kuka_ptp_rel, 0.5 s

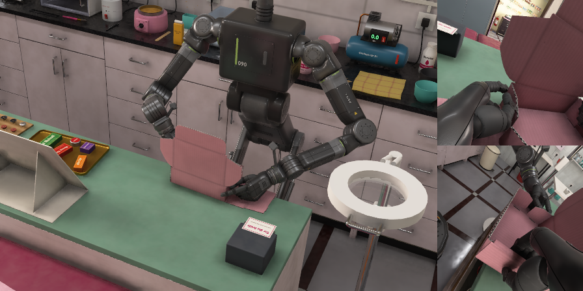R joints 35 23 -30 94 68 -91 -52, 434 -101 841, -1 -1 -100, 0 100 -1, 4, tips 16 40 121, 21 59 125, 4 60 123, -12 68 121, -28 60 109. L joints 16 45 -43 100 70 -13 44, 463 106 825, 11 -89 -44, -99 -11 -2, 0, tips 33 -78 94, 29 -110 121, 7 -40 64, -3 -38 59, -28 -36 55. Torso joints 306. Camera 1909 685 2005, -77 -34 -54, -43 90 5

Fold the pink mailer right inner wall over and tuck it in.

R: PTP_REL {A1 0.15, A2 0.01, A3 0.03, A4 0.41, A5 0.09, A6 -0.28, A7 0.45}
R: GRIP(0.2)
R: SET_thumb({thumb_x -0.1, thumb_y 1.0, thumb_z 0.2})
R: SET_index({index_x 0.6, index_y -1.0, index_z 0.3})
R: SET_middle({middle_x 0.7, middle_y -1.4, middle_z -0.3})
R: SET_ring({ring_x 0.0, ring_y -3.0, ring_z -0.1})
R: SET_little({little_x 0.7, little_y -1.2, little_z 0.6})
L: SET_little({little_x 0.1, little_y -0.7, little_z -1.1})
